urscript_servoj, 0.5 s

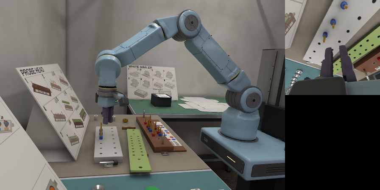R joints 2 44 10 83 -26 63 39, 648 47 90, 0 0 -100, -71 -70 0, 13. Torso joints 448. Base. Camera 680 713 306, -22 -96 -17, -97 22 7
servoj([0.0267, 0.7677, 0.1775, 1.4494, -0.4527, 1.1040, 0.6834])
rq_move(209)
set_torso([0.448])
set_base([0.000, 0.000, 0.0000])

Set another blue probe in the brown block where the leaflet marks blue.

servoj([0.0103, 0.8659, 0.1726, 1.3845, -0.4528, 1.0584, 0.7113])
